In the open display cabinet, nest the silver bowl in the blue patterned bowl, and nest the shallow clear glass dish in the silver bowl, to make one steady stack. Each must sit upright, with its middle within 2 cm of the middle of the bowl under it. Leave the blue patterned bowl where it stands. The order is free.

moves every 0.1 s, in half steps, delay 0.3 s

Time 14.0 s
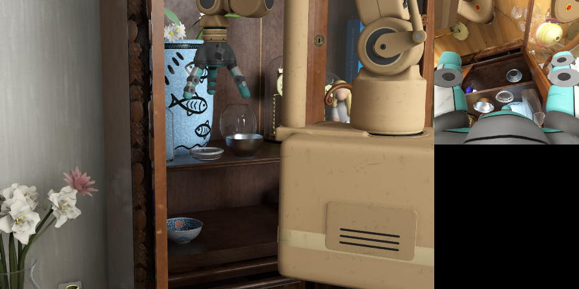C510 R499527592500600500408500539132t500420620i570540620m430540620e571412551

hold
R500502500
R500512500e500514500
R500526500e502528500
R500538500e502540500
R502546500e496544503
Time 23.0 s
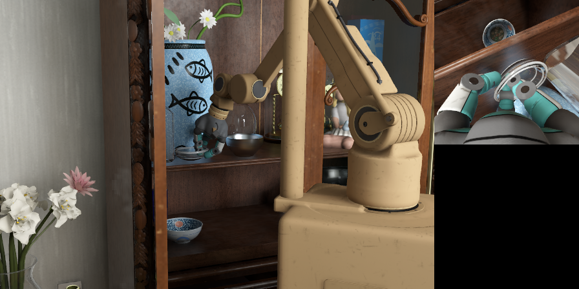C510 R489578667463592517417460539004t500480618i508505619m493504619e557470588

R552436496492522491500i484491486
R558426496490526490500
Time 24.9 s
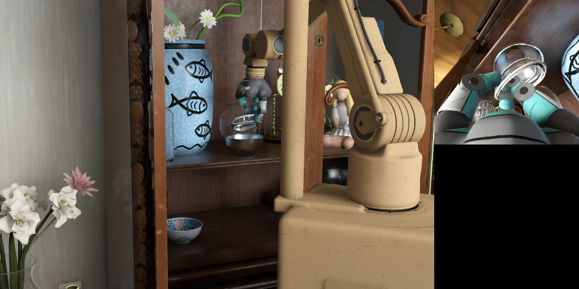C510 R529553679497600505445494583003t500481618i508504619m493504618e571462584

R499540506479500486500
R499536504486500491500
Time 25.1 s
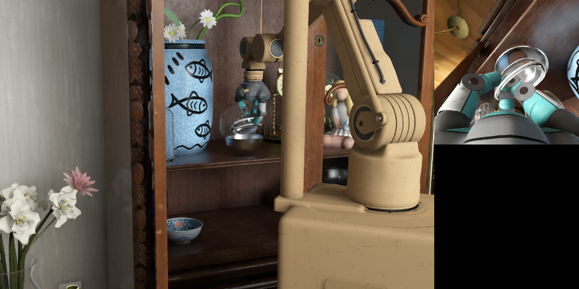C510 R528557679501600498445502583003t500481618i508504619m493504618e569466589

R498528500493500495500
R500524498t500514490i483490484m517491485
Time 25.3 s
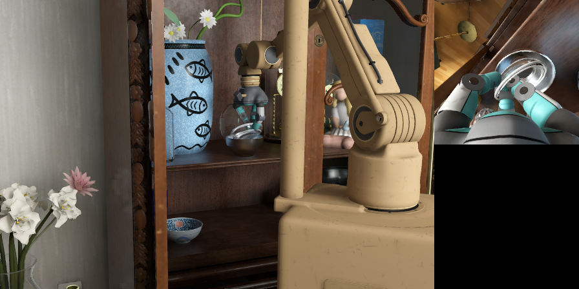C510 R528562680507599490445512583003t500481618i508504619m493504618e566471594

Rt500505497i494496495m506497495
R500502500t500499500i501500500m499500500
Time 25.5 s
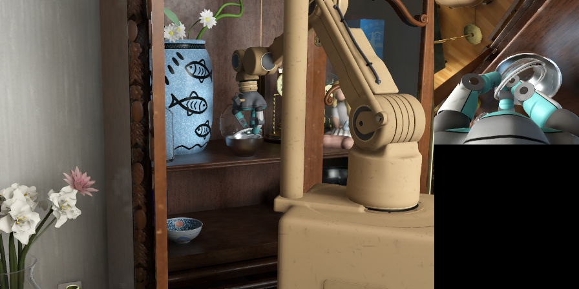C510 R528565680509599487445516582003t500481618i508504619m493504618e564473597

hold
hold
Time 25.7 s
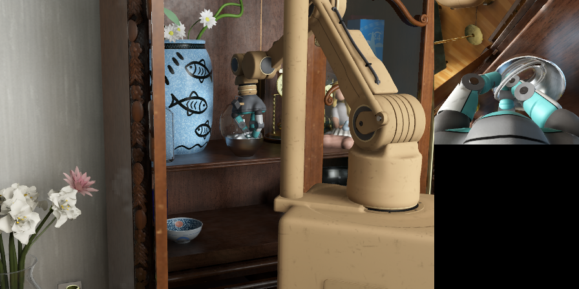C510 R528567680509599486446516582004t500480618i508505619m493504618e564474597

Rt500500499i499500500m499501501
Rt500498499i501500501m497502502
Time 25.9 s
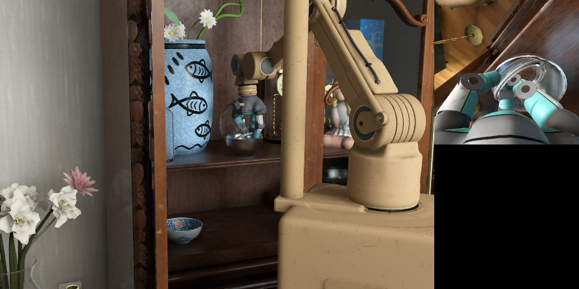C510 R528567680509599486445516582006t500478619i510506620m493504618e564474597

Rt500493500i505503503m492505505
Rt500488500i511506500m489506502
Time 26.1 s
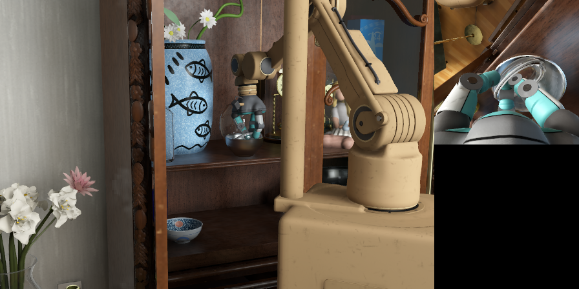C510 R528567680509599487445516582007t500478619i510506620m492504619e564474597

Rt500490501i514508500m485508500
Rt500496501m488507499
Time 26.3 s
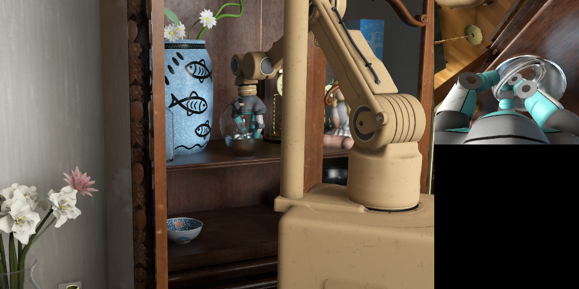C510 R528567680509599487445516582011t500476619i512507621m490506620e564474597

Rt500501501i507504499m492505499
Rt500503500
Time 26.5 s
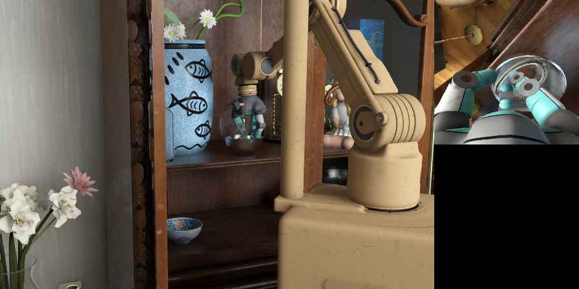C510 R528567680509599487445516582024t500468619i516509621m485508621e564474597

Rt500503500
Rt500503500
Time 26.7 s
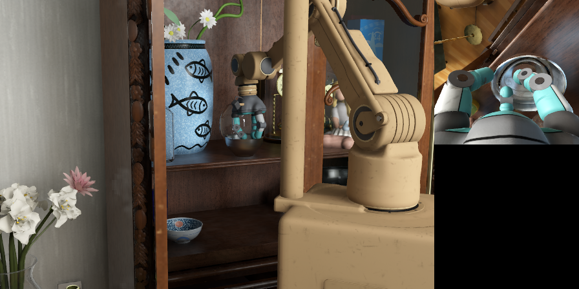C510 R528567680509599487445516582034t500468620i523513621m479512620e564474597

Rt500503500
Rt500503500
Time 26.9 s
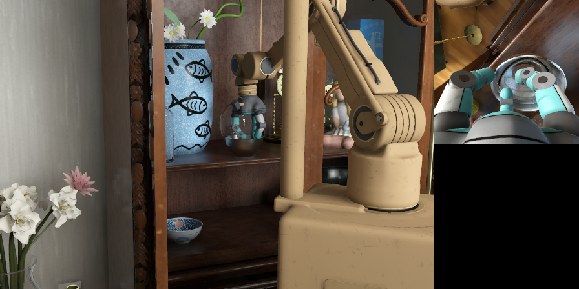C510 R528567680509599487445516582034t500470620i523513620m478513620e564474597

R502498500
R502486498505500503500
R503474495509500506500
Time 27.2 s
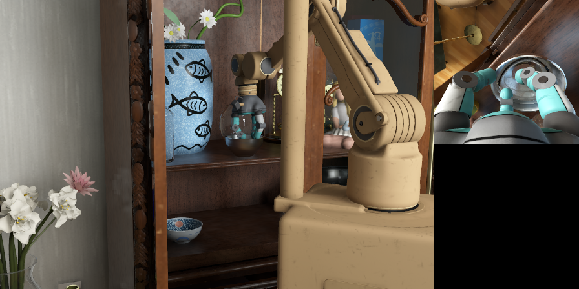C510 R528567680509599487445516582032t500472620i523513620m477513620e564474597

R506472489516500511500
R507478486524500516500
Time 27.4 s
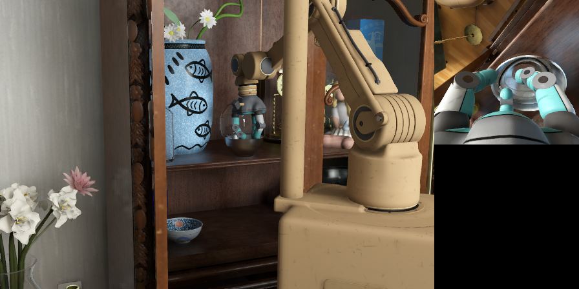C510 R528566680508599488445515582032t500473620i523513620m477513620e565473597

R508484488523500514500
R506488491516500511500
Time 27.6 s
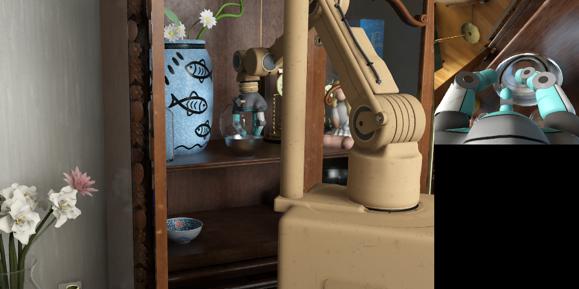C510 R528563679505600493445508583032t500473620i523513620m477513620e567469593

R503494495509500506500
hold
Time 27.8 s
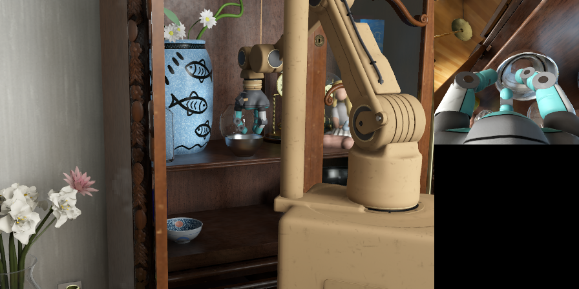C510 R529561678499600502445498583032t500473620i523513620m477513620e569465588

hold
hold
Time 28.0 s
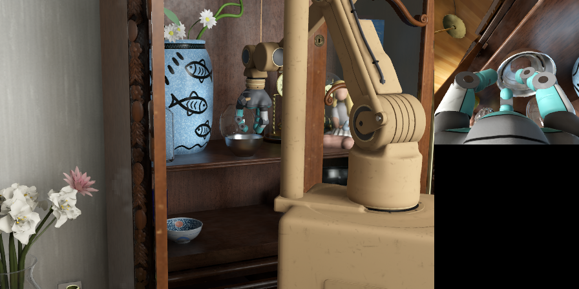C510 R529561678496600506445493583032t500473620i523513620m477513620e570463586

hold
R500512498505500503500
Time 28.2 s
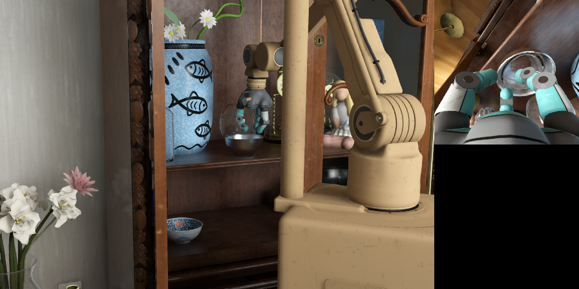C510 R529561678496600506445493583032t500473620i523513620m477513620e570463585

R500524498509500506500
R501524496516500511500
R503520493519500513500
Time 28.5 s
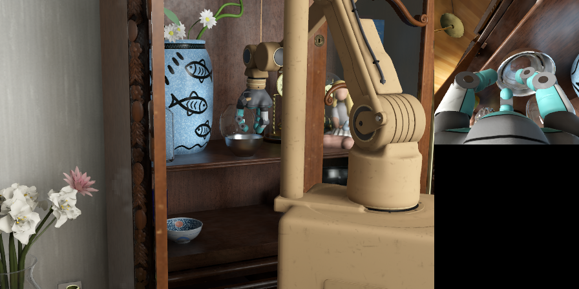C510 R529561678496600506445493583032t500473620i523513620m477513620e571463585

R505518493521500514500
R503518495521500514500
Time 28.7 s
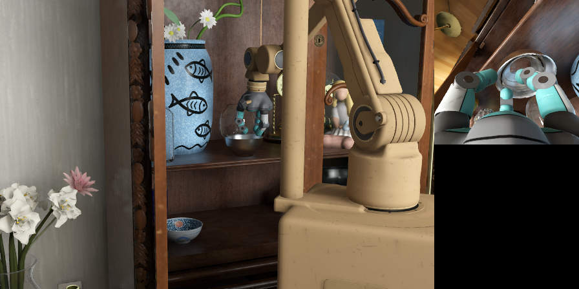C510 R529564677493599510445488583032t500473620i523513620m477513620e571462585

R503518495521500514500
R503518495521500514500
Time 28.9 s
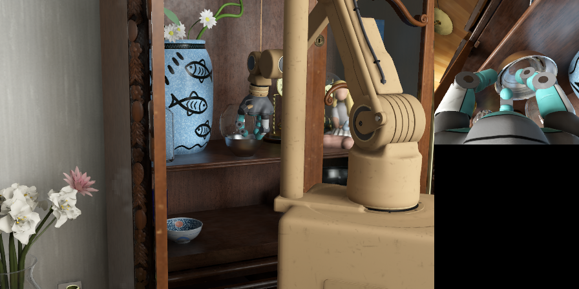C510 R530566677488598518446479581032t500473620i523513620m477513620e572461583

R502516500518500511500
R500512502514500507500
